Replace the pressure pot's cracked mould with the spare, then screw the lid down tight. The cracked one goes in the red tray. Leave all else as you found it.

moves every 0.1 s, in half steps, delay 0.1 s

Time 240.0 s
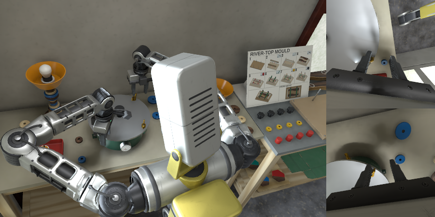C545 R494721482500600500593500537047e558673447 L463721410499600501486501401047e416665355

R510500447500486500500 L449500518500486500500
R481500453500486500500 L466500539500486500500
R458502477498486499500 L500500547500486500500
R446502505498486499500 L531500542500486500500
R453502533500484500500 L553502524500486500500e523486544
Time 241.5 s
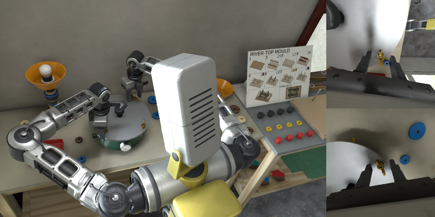C545 R487723474500600500581500558046e554674446 L460723420500600500510500400046e419666361

R500500500500500500464 L500500500500500500460
L500500500500500500484
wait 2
R500500500500520500500 L500500500500520500500
R500500500500556500500 L500500500500554500500
R500500500500578500500 L500500500500578500500e501502503
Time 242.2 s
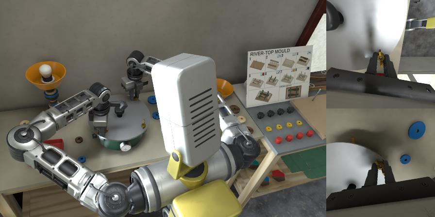C545 R487723474500600500585500553016e554674446 L460723420500600500504500400016e419666361

R500500500502586501500 L500500500500586500500
R500500500502588501500 L500500500500588500500
R500500500499588502500e504492500 L500500500500588500500
R500500500499588502500 L500500500500588500500
R500500500500588500500 L500500500500588500500e500502500
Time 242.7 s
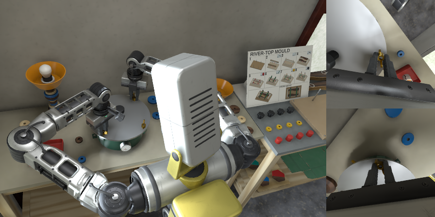C545 R487723474500600500597500476016e554673446 L460723420500600500431500428016e418668361

R500500500500588500500 L500500500500588500500
R500500500500588500500 L500500500500590500500
R500500500500570500500 L498500499500572500500
R500500500500538500500 L498500499500536500500
hold
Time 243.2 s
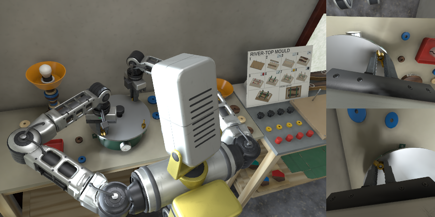C545 R487723474500600500555500417017e554673446 L460723420500600500400500494018e418670361

hold
R500500500500508500529 L500500500499508502528
hold
L500500500500506500500
hold
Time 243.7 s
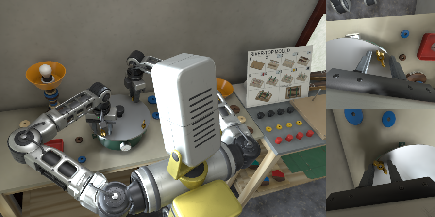C545 R487723474500600500551500414047e554673446 L460723420500600500400500499046e418670362

R500494500 L501496498
R500472500 L501472498
R503450495500500500534 L498446495500500500534e502470492
R518450467 L491438464
R538460436 L481440430
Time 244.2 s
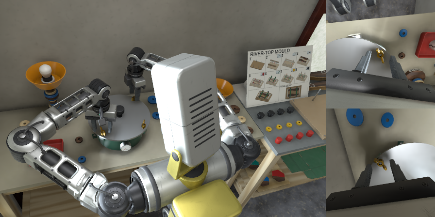C545 R488717473500600500549500413053e554670445 L460717420500600500400500501063e418667361

R552468416 L477444411
R558474408 L476448404
R557476405 L476454408
R557478405 L480462423
R557478405 L489478454
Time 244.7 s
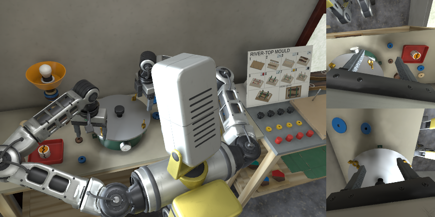C545 R501708451500600501549501413081e573664450 L454702397500600501400500500080e412664340

R559476406
R558476408e538474494 L500500500
R556478407
R556478407
R552480416
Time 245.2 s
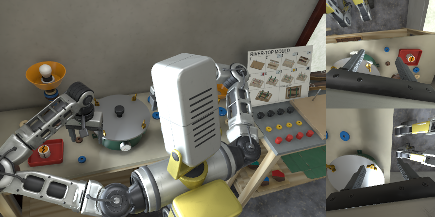C545 R517702426500600501549501413081e584659449 L452699391500600500400500500080e412664335

R531488450
R509496482
hold
hold
hold
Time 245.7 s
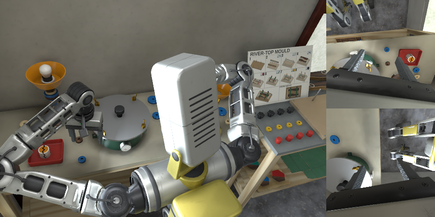C545 R524699414500600500549500413081e587656448 L452699391500600500400500500080e412664335

hold
hold
hold
hold
hold
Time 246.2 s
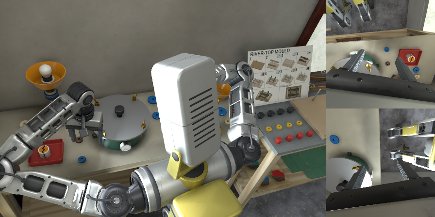C545 R524699414500600500549500413081e587656448 L452699391500600500400500500080e412664335

hold
hold
hold
hold
hold
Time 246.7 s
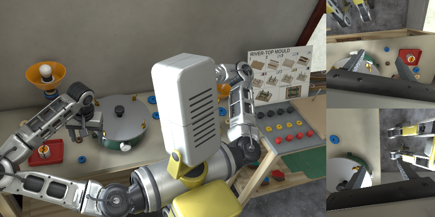C545 R524699414500600500549500413081e587656448 L452699391500600500400500500080e412664335

done
